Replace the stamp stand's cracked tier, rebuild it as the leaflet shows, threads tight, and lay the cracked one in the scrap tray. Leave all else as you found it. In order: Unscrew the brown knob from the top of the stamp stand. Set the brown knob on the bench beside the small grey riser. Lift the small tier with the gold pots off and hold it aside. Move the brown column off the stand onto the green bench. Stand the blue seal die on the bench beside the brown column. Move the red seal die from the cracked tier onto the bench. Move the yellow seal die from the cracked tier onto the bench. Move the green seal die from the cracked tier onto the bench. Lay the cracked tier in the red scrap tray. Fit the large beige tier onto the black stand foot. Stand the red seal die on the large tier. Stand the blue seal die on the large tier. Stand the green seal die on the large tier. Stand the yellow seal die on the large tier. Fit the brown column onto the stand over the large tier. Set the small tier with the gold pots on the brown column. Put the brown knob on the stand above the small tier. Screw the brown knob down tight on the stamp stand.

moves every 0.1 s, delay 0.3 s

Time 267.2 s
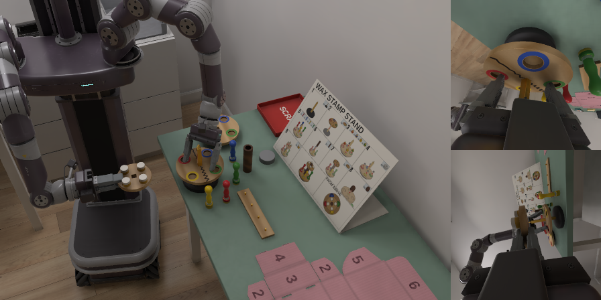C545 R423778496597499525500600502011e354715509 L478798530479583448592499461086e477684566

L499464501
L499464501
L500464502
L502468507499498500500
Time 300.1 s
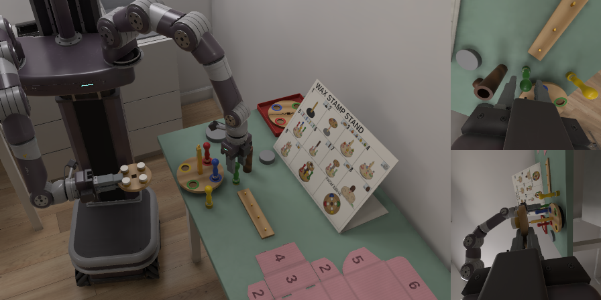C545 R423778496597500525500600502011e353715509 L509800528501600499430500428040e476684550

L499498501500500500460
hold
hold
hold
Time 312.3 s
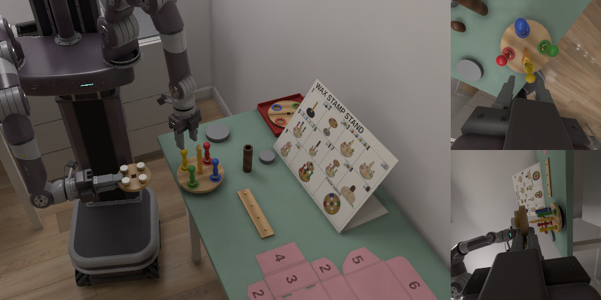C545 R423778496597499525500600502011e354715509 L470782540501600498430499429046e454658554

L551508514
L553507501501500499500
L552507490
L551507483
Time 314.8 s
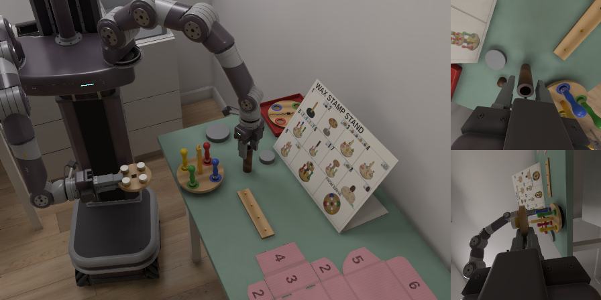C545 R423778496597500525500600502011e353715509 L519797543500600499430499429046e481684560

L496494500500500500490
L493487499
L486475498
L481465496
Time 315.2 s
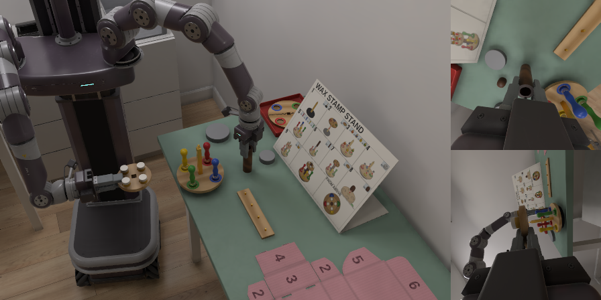C545 R423778496597500525500600502011e353715509 L519798543501600499430500429029e481684560

L477455495
L473450494
L471449494
L470451493
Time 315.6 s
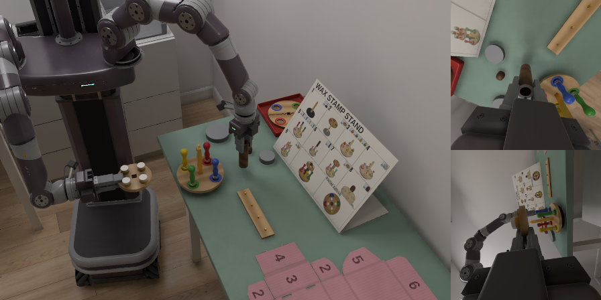C545 R423778496597499525500600502011e353715509 L514788541501600499430500429029e476674560

L466455492
L461460491
L458470490
L458479490
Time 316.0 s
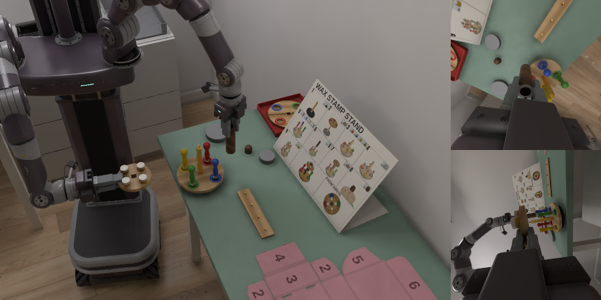C545 R423778496597499525500600502011e353716509 L502767538502600499430500429029e463656562

L465488492500501501500
L474495495
L485501497
L494504499
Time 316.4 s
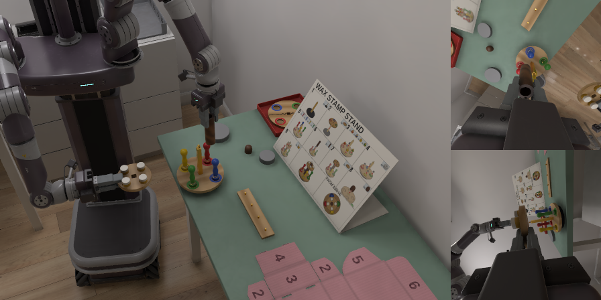C545 R423778496597499525500600502011e353716509 L488755534502600499430500429029e449645563

L498503501
L498501501
L498499501
hold
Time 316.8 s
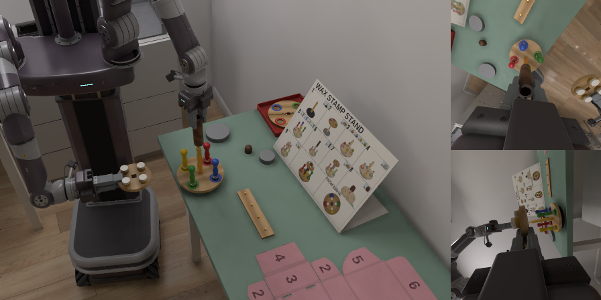C545 R423778496597500525500600502011e354715509 L479754531501600499429500429029e445644563

hold
hold
L499500501
L499501501
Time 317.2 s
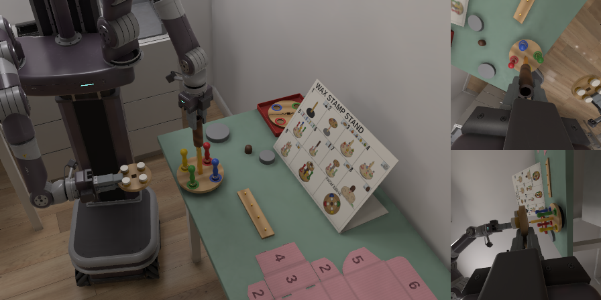C545 R423778496597500525500600502011e354715509 L479755531501600499429500429029e445644563

L498504501
L498506501
L498508502
L499510502
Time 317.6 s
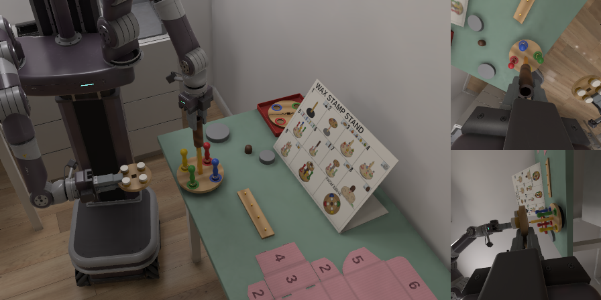C545 R423778496597500525500600502011e354715509 L479755531501600499429500429029e446644562

L499509501
L499506501
L499503501
hold
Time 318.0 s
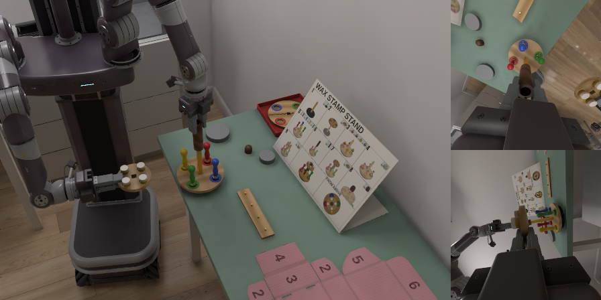C545 R423778496597500525500600502011e354715509 L478760532500600499429500429029e447646561

L498499501
hold
hold
L499499501
L499500501
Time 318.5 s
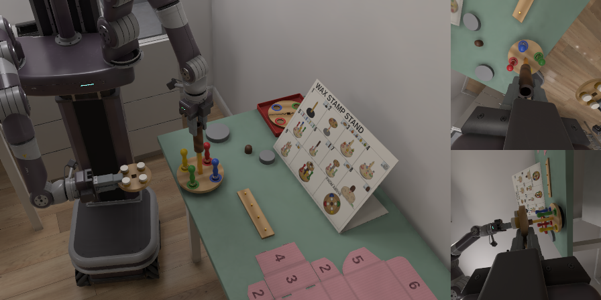C545 R423778496597500525500600502011e354715509 L479761531501600499429500429029e448647560

L499503501
L499508501
L499516501
L499523501
L499530501500500500500
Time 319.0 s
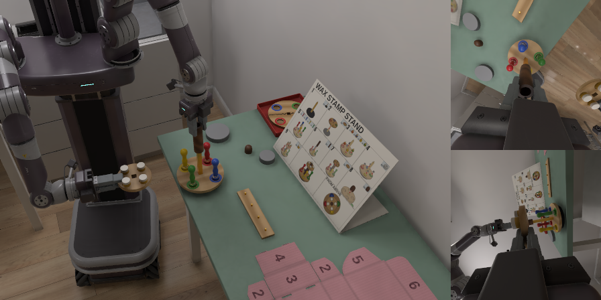C545 R423778496597500525500600502011e354715509 L478762531501600499429500429029e449648560

L499535501
L499535500
L499532501
L499525501
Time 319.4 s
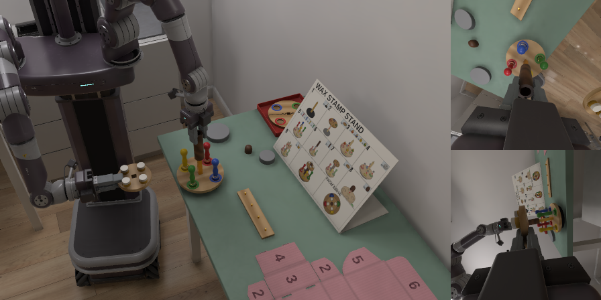C545 R423778496597500525500600502011e354715509 L478772531500600499429500429029e453654555

L499518501
L499509501500500500500
R499498501 L499503501
R499495501
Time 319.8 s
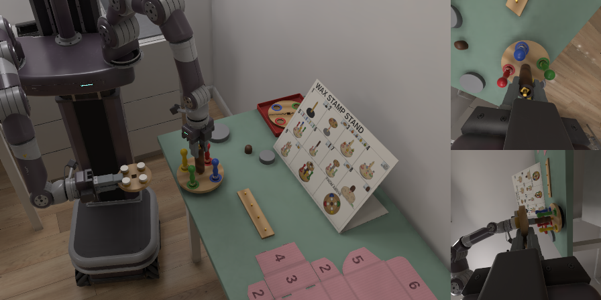C545 R423778496597500525500600502011e354715509 L479787531500600500429500429029e459665550

R499491502 L498500501500500500517
R503488504
R508486507500499500500
R516487513500498499500 L499495501
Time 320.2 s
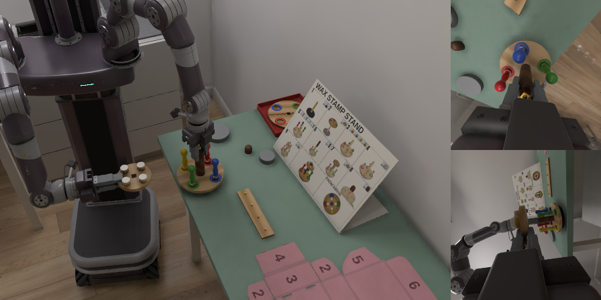C545 R423777496597500525500600502011e354715509 L479790531500600499430500429029e460667549

R523489518500497499500 L499489501
R529494523500497499500 L499481502
R533499527500497500500 L501474502500499500496
R535502528500497500500 L505470506500494500500
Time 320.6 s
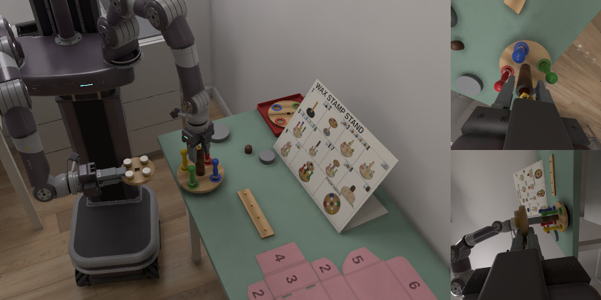C545 R427773498597500526500600502011e357710510 L479789531500600500429500429046e459667549

R535502527500497499500 L511470510500489500500
R535501528500497499500 L520474517500481500500
R535502528500498500500 L528479522500475500500
R536502527500498500500 L533485526501471500500
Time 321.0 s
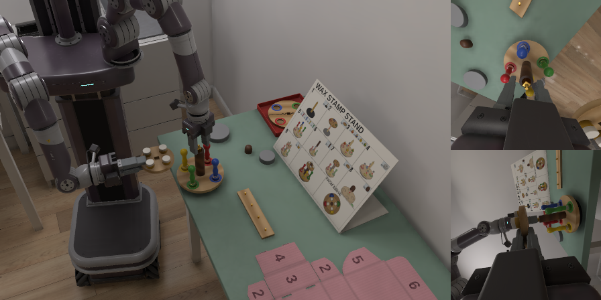C545 R439772507595500530500600502011e367710516 L479781532500600500431500428042e457659553

R535502526500497500500 L534491528501469500500
R530501523 L533504527501469500500
R523502519500498500500 L531517525501471500500
R516502513 L528532524501474499500
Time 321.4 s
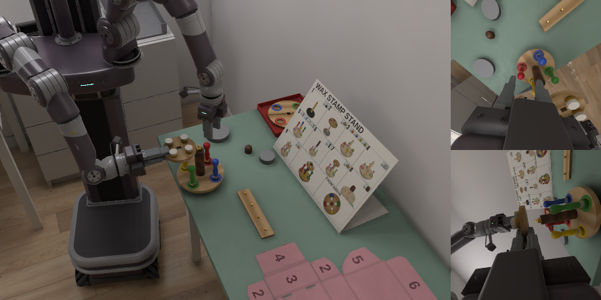C545 R455773519594499534500600502011e377713525 L489771539500600499456499410042e459654562

R509502507 L526542522500476499500
R503501504500500499500 L525548521500477499500
L524549521500477499500
L522546519501479499500
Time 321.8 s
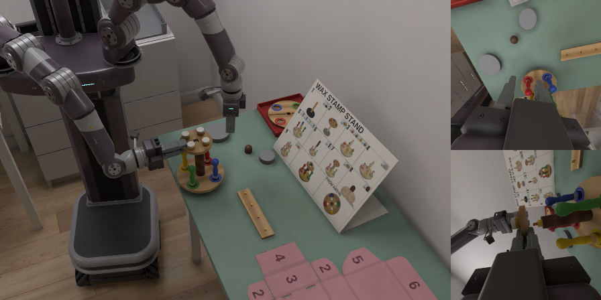C545 R469775529593500538500600502011e383718531 L505777552499600500504500400042e470661567

L519541517501482499500
L514532513500486498500
L509522509500491498500
L504511505500495499500
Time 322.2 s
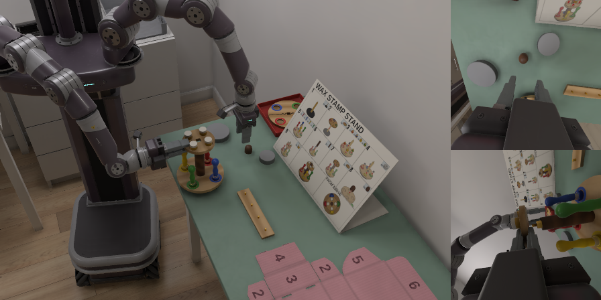C545 R470775530593499538500600502011e383719532 L516798561499600500537500407042e482680571

L500504502
hold
hold
hold
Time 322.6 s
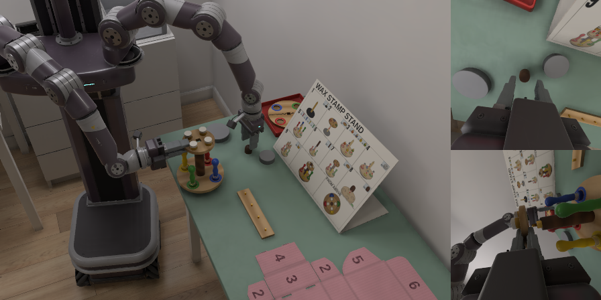C545 R470775529593499538500600502011e383719532 L521808565499600500550500414042e486690573

hold
hold
R498498501
hold
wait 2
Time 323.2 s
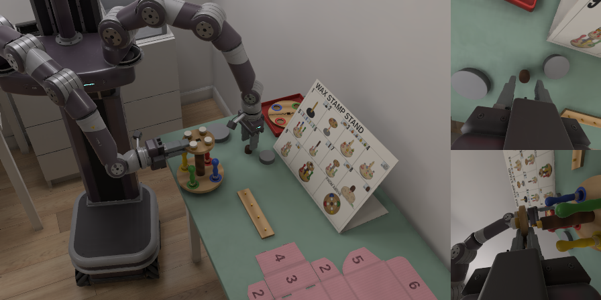C545 R470775529593499538500600502011e383719532 L521808565500600500551500414042e486690573

R499499501 L499502501
L499505502
R499500501500501500500 L498509502
R499501501 L498511502
R499503501 L499510502
